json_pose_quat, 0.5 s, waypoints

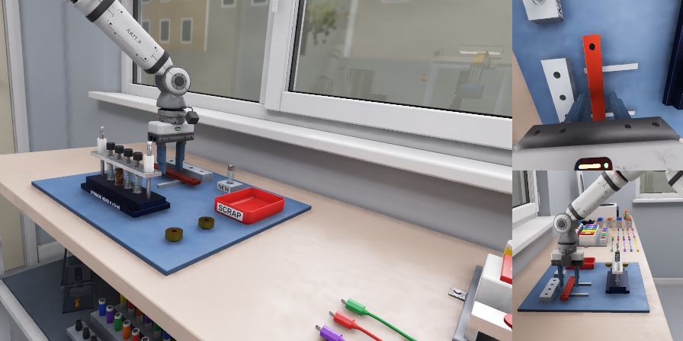R 626 -164 40, 1 0 -100, -100 2 -1, 44. Base. Camera 68 -847 284, 78 57 -26, 61 -79 10
{"arm": {"position": [0.626, -0.164, 0.040], "rotation": [0.003, -0.699, 0.715, -0.005], "gripper": 0.044}, "base": [0.000, 0.000, 0.000]}

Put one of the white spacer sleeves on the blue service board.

{"arm": {"position": [0.478, -0.146, 0.176], "rotation": [0.003, -0.702, 0.712, -0.003], "gripper": 0.034}}
